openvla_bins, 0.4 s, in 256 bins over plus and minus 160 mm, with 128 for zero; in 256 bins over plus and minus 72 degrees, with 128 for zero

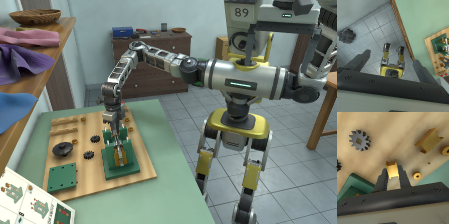R -236 88 1067, 0 86 52, 31 -49 81, 26. L 247 -113 541, 0 86 51, -91 -21 35, 110. Base. Camera 1486, 0 -86 -51

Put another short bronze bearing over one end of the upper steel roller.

134 87 77 128 115 120 36 128 128 128 128 128 128 255 128 128 128
